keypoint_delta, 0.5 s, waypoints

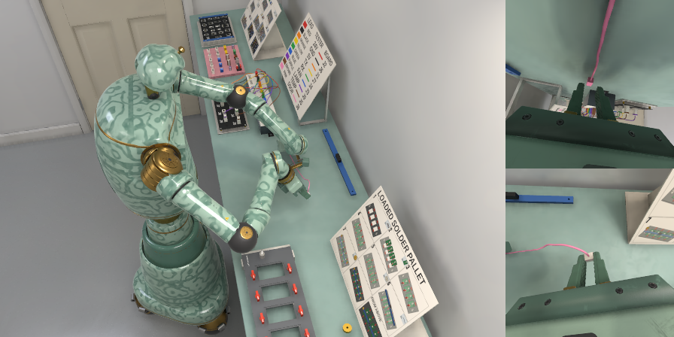R 125 1323 1108, 54 84 6, 36 -17 -92, 15. L 81 1413 1462, -11 67 73, -99 0 -15, 22. Base. Camera 1448, -4 73 68, 100 5 0

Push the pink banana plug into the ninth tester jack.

R500500500505497486494503514 L498512518500500500500500500 B500500500
